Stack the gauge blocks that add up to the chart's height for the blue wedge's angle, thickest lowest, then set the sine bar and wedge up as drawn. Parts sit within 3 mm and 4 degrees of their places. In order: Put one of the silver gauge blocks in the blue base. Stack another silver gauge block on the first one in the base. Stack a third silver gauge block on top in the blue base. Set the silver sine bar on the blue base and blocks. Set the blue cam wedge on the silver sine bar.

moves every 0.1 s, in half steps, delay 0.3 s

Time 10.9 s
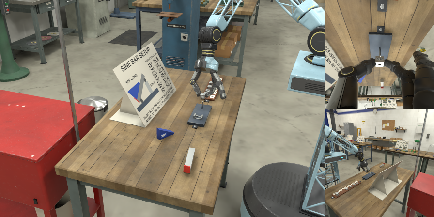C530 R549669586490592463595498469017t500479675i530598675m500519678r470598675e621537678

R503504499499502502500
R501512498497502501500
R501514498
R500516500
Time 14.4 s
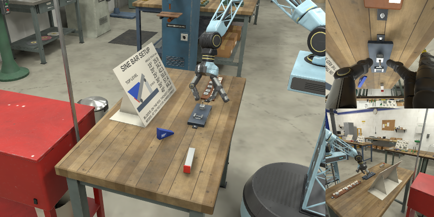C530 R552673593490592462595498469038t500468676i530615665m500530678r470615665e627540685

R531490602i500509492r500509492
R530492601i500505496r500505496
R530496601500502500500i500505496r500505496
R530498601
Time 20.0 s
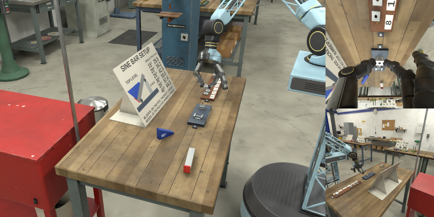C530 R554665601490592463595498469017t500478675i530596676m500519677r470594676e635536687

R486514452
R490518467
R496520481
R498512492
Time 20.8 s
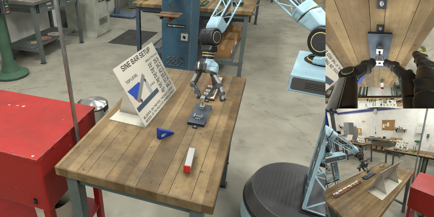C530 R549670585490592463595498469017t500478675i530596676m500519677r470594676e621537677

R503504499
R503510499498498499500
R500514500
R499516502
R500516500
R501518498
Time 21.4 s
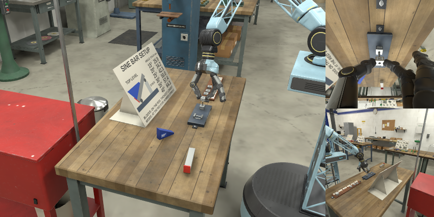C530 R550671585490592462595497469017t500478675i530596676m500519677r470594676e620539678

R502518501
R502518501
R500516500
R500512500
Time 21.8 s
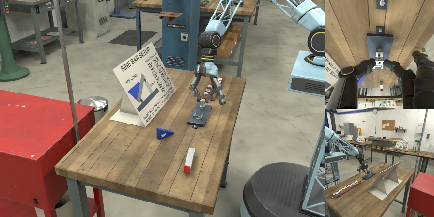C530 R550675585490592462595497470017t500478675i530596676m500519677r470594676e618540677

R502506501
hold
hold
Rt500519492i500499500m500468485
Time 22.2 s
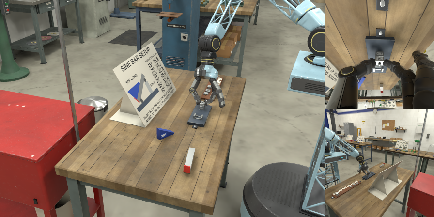C530 R550678585490592462595497469017t500478675i530596676m500519677r470594676e616541677

Rt500512498i500503498m500481493r500505498
Rt500484507i500514492m500510505r500514493
Rt500451507i500521488m500549506r500520489
Rt500434500i500525483m500560503r500516490
R499500497t500448497i500516489m500552498r500516489
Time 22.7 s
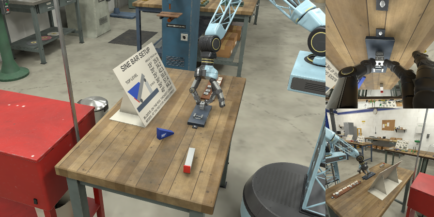C530 R550678585490592462595498469019t500477677i530599674m500519678r470599674e617541677

Rt500467493i500510492m500532494r500513490
Rt500484495m500518495
hold
R501498503t500496497m500502498
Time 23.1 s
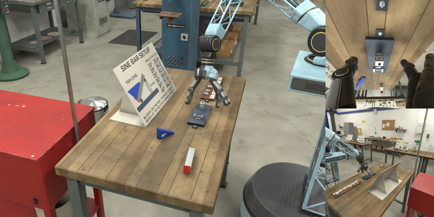C530 R550678585490592462595497469140t500417680i530623658m500580681r470621660e616541677

R502488508t500502498m500496499
R507476519t500506499m500492500
R512478539506500499500t500509499m500490500
R519486558509500497500t500510500m500490500
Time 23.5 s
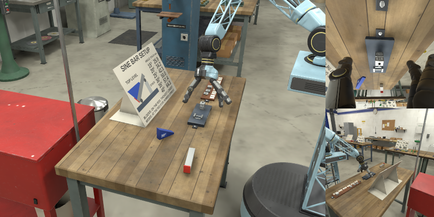C530 R550677585490592462595497469152t500411677i530625657m500587678r470625657e617541677

R524494573512500496500t500509499m500489499
R528498585515500495500t500508500m500489500
R531500592519500496500t500506500m500489500
R529500591520500494500t500506500m500489500
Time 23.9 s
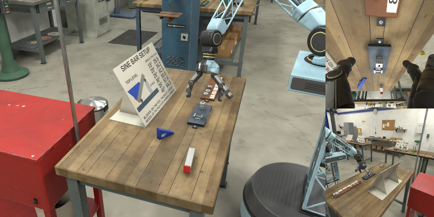C530 R554674597492594468595498469129t500422676i530625657m500574678r470625657e625536680

R528504592522500493500t500507500m500489500
R525506593520500494500t500508500m500489500
R523508589520500494500t500508499m500489500
R522508584520500494500t500509500m500488499
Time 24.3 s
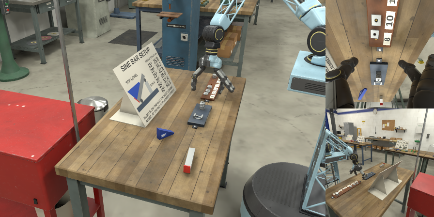C530 R560674617495598481595499469108t500429676i530625657m500561678r470625657e633529680

R517508576518500495500t500509500m500488494e512488496
R515508568514500497500t500509500m500488489e512494500
R516510559511500498500t500509500m500489485
R513510549509500497500t500509499m500490487
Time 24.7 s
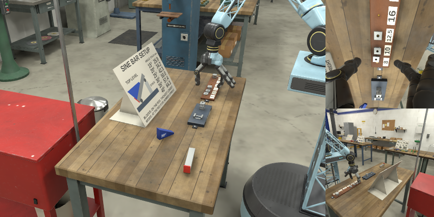C530 R564676635498600494595500469085t500438676i530625657m500546677r470625657e637525679

R509514537t500509498m500491492
R506518528t500510494m500497497
R503512514t500511489m500497499
Rt500511485
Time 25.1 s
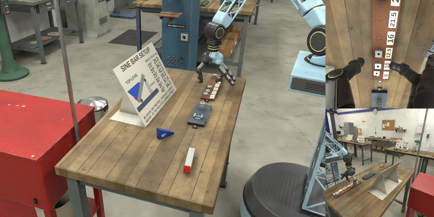C530 R567678646500600499595500469061t500448676i530625657m500533661r470625657e639525680

R500500500t500511487
Rt500509492
Rt500502503i500498501m500493498r500498501
Rt500495504i500499500m500499500r500499500
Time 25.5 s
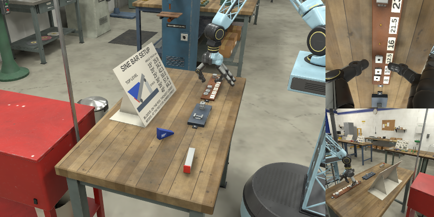C530 R567680648500600500595500469044t500462661i530625657m500530660r470625657e638526681

Rt500498499i500501499r500500499
Rt500502496m500503501
R498508499500502500500t500504497m500499501
R498522496r500501500
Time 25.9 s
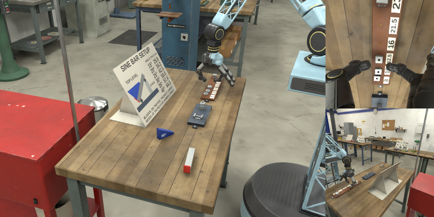C530 R567680648500600500595500469041t500463661i530624657m500527659r470623658e638526681

R498534496t500503499
R500536500t500506500
R500530500502502501500t500505499i500497503m500495498r500497503
R501524498t500501500i500499501m500499500r500499500
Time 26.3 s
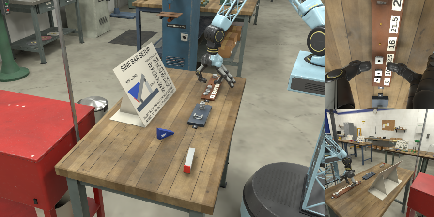C530 R567684647500600500595500468037t500467658i530625656m500527660r470625656e635529681

R501516498t500500499m500499500
Rt500501500m500502501r500501499
Ri500502498
hold
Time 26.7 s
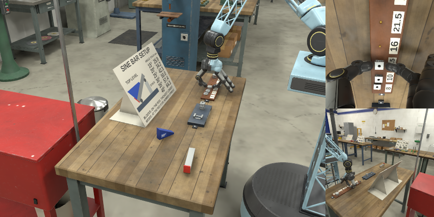C530 R567689647500600500594500467031t500470658i530623658m500525660r470623658e632531681

hold
Rt500504500i500502498m500497500
Rt500505500m500495500
hold
Rt500504500m500495500
Rt500503500m500495500
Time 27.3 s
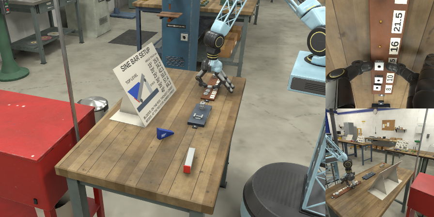C530 R567689647500600500594500467028t500473658i530622659m500524660r470625657e632531681

Rt500500499m500496498
Rt500506496i500499500m500488493r500495505
Rt500512493i500496503m500480488r500493506
R500492500t500514492i500493506m500478487r500493506
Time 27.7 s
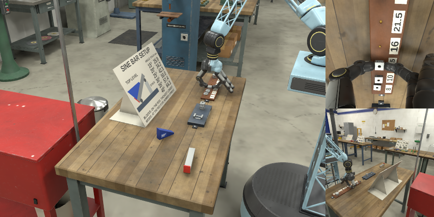C530 R567689647500600500594501467021t500476658i530622660m500520660r470625657e632531681

R500476500t500515493i500494504m500477488r500492506
R499458497i500495503r500492506
R497442493i500496503r500492506
R493436478i500492505m500477487r500492505e527468489
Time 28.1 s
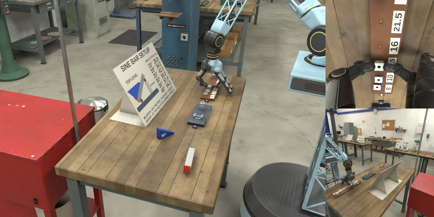C530 R567687647500600500594501467017t500477656i530613667m500518658r470617663e633530680

R486436452r500492505e512470479
R481450427i500497502r500493504e489476466
R474468409i500497501r500493504e468484457
R474482401
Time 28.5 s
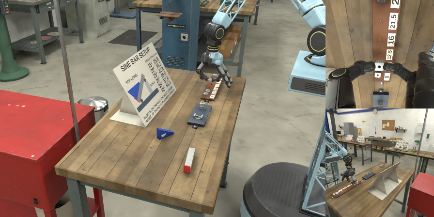C530 R566675642499600501594501467017t500477657i530605672m500518659r470607670e638523677

R472488400i500498501r500495502
R472492400498498499500i500496502r500496502
R472496400i500495502r500497501
R474500404i500496502r500496502
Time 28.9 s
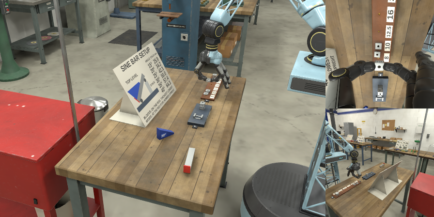C530 R560669622499600501594501467017t500477657i530602673m500518659r470600674e629520667

R477502408500500500500i500496501r500497501
R478504416i500497501
R479506426e455516466
R484510437
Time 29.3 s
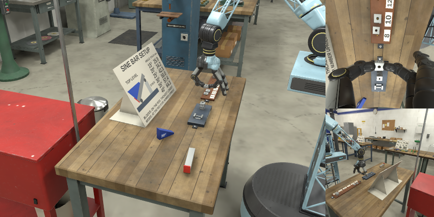C530 R555669601500600500595500468017t500477657i530598675m500518659r470596676e618521656

R486514448
R490516460
R495520475
R498518489
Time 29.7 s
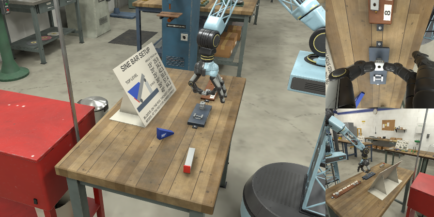C530 R551671587500600500595500468017t500477657i530595676m500518659r470595676e609525649

R498510496
hold
hold
hold
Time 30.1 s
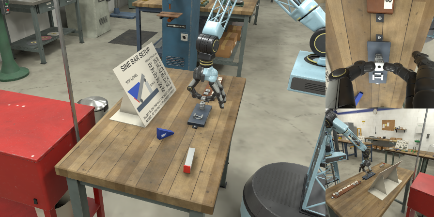C530 R550675584500600500595500468017t500477657i530595676m500518659r470595676e605527647

R500502500498500499500
R498506499
R497514501497500501500
R500518500
R502514501
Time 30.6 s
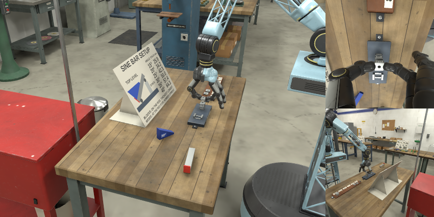C530 R550675583500600499595500468017t500477657i530595676m500518659r470595676e605528647

R500510500
hold
hold
hold
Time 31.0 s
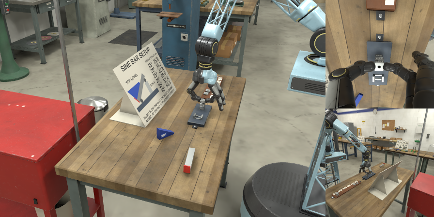C530 R549678584500600498595500468017t500477657i530595676m500518659r470595676e603530648

Rt500511495m500481490
Rt500503504i500504498m500485498r500505498
Rt500483519i500514493m500513517r500514492
Rt500454523i500517491m500551523r500523486
Rt500435514i500521487m500566517r500523485
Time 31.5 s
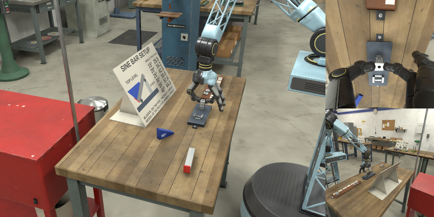C530 R549679583500600498595500468017t500477657i530595676m500518659r470595676e603530647

Rt500446503i500516489m500555503r500518487
Rt500470497i500512490
Rt500489497m500514496
Rt500495498i500505496r500502498
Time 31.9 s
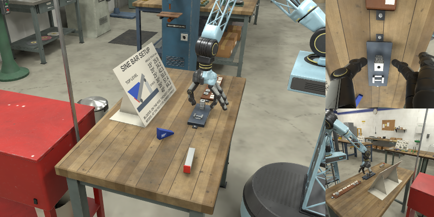C530 R549679584500600498595500468116t500430681i530616665m500570683r470619662e603530648

R500496500t500498499m500501499r500502498
R501482498t500502499i500504496m500494500
R499466497t500506499m500490500
R493450481499500502500t500509499m500490499
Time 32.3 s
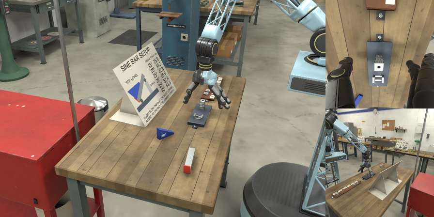C530 R549679584500600498595500468152t500410677i530622660m500590678r470623659e603529648

R485444464496500502500t500510499m500490499
R476452439490498508500t500509500m500490500
R468466417487498513500t500508500m500490500e494498484
R464478405484498513500t500507500m500489500e483506479
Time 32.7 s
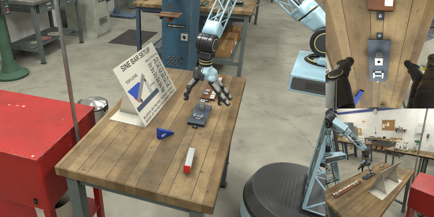C530 R549671581499600498595500468137t500417676i530624657m500578678r470622659e607525646

R465486400481498514500t500507500m500489500e478510476
R465490400481496514500t500507500m500489500e475512472
R469494398481496514500t500507500m500488500e470516469
R472500398482496512500t500508500m500488500e467520466
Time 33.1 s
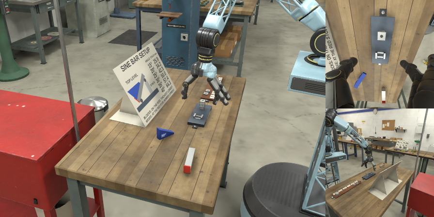C530 R542664563491599488595505469115t500427676i530624657m500566678r470622659e604525642

R474506397482496510500t500509500m500488500e465524463
R478510395482494505500t500509500m500489500
R481512394484494502500t500509500m500488500
R484514394487496498500t500509500m500488500
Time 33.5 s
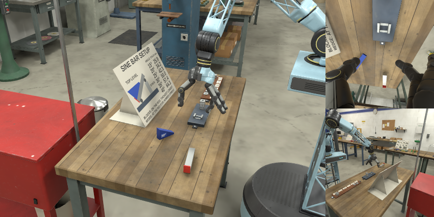C530 R535663540483595475595509471094t500434676i530624657m500552678r470622659e597530634

R484514394488496497500t500510500m500488500
R485516395489496495500t500509500m500495500
R487516400490498493500t500510500m500495500
R490514410491498492500t500510500
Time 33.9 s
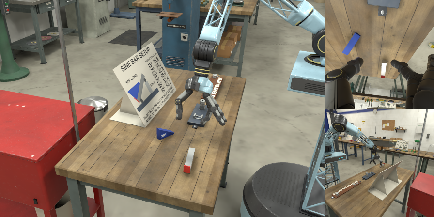C530 R531665517485593465596506473071t500444676i530624657m500538678r470622659e587539624

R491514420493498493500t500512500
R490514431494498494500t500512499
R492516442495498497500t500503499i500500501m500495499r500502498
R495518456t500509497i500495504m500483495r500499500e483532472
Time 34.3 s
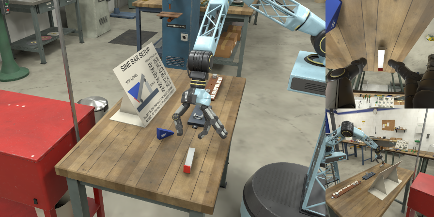C530 R529668497491591459597499475054t500455676i530624657m500532678r470622659e578551614

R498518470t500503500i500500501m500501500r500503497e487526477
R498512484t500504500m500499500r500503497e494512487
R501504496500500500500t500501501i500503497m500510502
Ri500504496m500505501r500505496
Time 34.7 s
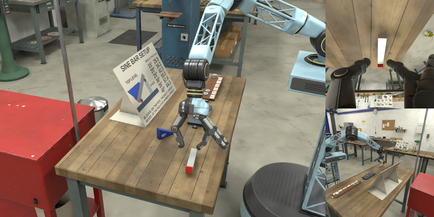C530 R527672485494590457597496477036t500464675i530622660m500523676r470620661e574559608

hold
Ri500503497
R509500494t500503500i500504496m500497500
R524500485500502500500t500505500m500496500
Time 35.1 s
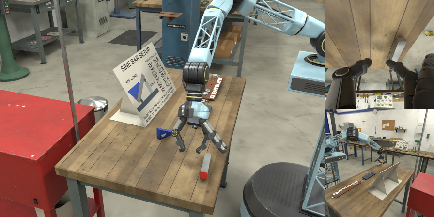C530 R527673484494590457597496477041t500466676i530621661m500530678r470622660e574559607

R544502474t500501500m500500501
R556502465499502502500t500506499i500503497m500491498r500499501
R556510465t500501500i500505496m500499500r500500499
R549524470500502500500t500504499i500504496m500494498r500499500
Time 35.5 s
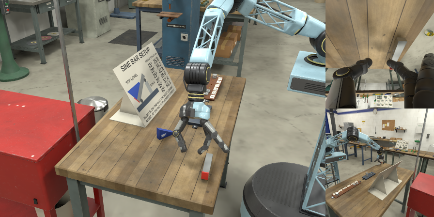C530 R531673482493590457597495476036t500469676i530620661m500528678r470624657e575556604

R533536479t500500501i500503497m500502501r500501499
R515542491i500505496m500502501
R506540499i500505496
R502530501
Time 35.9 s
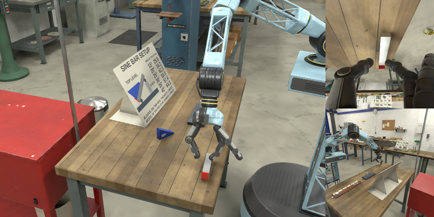C530 R541677475492590457597496474030t500471675i530621661m500524677r470623658e577552595

R502518501
hold
R500502500
R500500500
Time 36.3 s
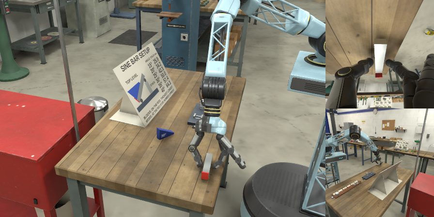C530 R543685474493590457597496474032t500471676i530624658m500526678r470625657e576555593

hold
Rt500504500m500496500
Rt500506500m500495500
Rm500495500
Rt500506500m500495500
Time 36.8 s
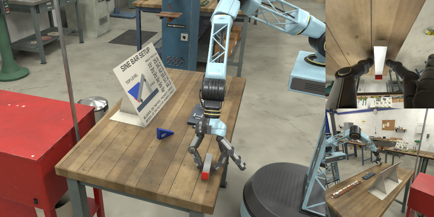C530 R543685474493590457597496475032t500471676i530625657m500527678r470625657e576555593

Rt500501500m500495500
Rm500495500
Rt500507498i500499501m500492497r500499501
Rt500517493i500496503m500479490r500494505
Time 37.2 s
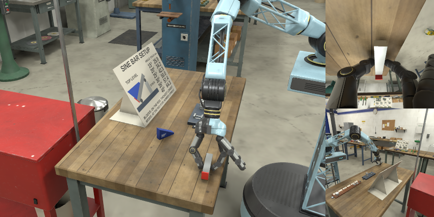C530 R542685474492590457597496474022t500475677i530625657m500521678r470625657e576555593

Rt500526488i500493506m500466482r500493506
Rt500527488i500493506m500464481r500493506
R502488501i500492506m500464481r500492506
R500472500i500492506r500492506
R499450502i500492506r500492506
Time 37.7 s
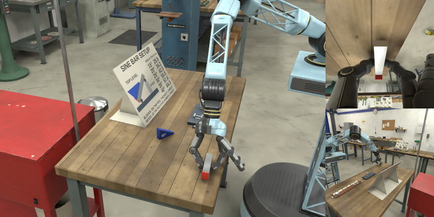C530 R542685474493590457597496475018t500477676i530620661m500519678r470620661e575555593

R501430506i500492505r500492505
R501414520i500492505r500492505
R501406539r500493504
R502414563498502499500i500493504r500493504e526458577
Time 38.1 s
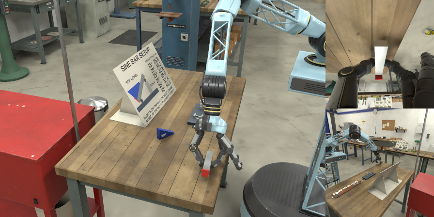C530 R542679474492590457597496475018t500477676i530611668m500519678r470611668e578551596

R502436588e529464591
R501460604500502500500r500495503e530472596
R502476609500502500500i500497501r500496502e530478596
R505482613498502499500
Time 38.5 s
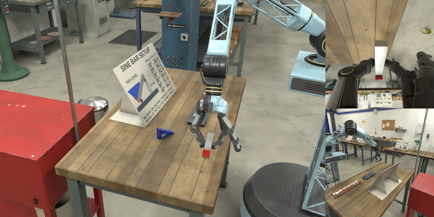C530 R543661484492590457596496473018t500477676i530603673m500519678r470602673e584541610

R505486613498502499500i500497501r500499500
R505490613504502498500i500496501r500499500
R504492610512502496500
R502492609519502493500r500497501
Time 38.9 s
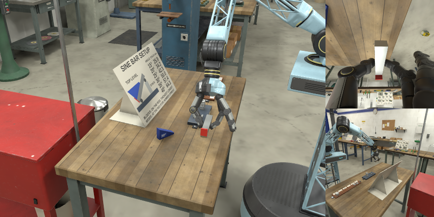C530 R543657507491589456596496472018t500477675i530598675m500519678r470598676e591536631

R502494609525502490500
R502496609531502489500
R502498606535502487500
R503500605535502487500
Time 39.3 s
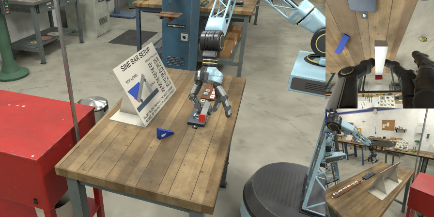C530 R544656531493593465595496470018t500477675i530595676m500519678r470596676e599531642

R502504599531502489500e510486492
R501510589527502492500e503494495
R502520578524502492500
R501530560519500493500
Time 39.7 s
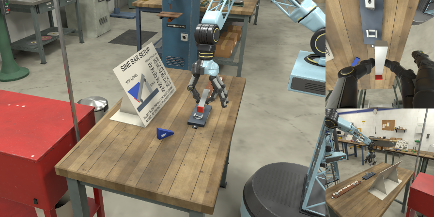C530 R545656554500599488595496468018t500477676i530595676m500519678r470595676e603527642

R502538540512500496500
R501540524508500498500
R502534511
R501520503
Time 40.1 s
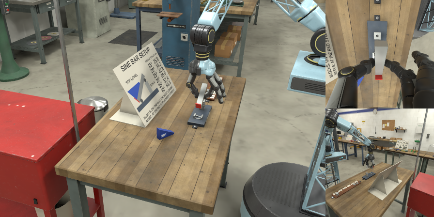C530 R545662569505600502594496466018t500477676i530595676m500519678r470595676e601528641

R501506503
hold
hold
hold
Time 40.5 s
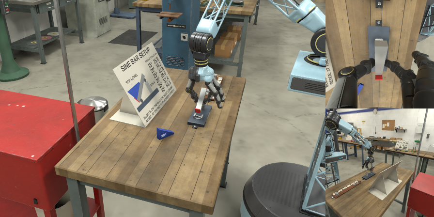C530 R545668571506600505594496466018t500477676i530595676m500519678r470595676e599530640

R500504500501500498500
R500510500501500496500
R500514500501500496500
R500510500
R500508500
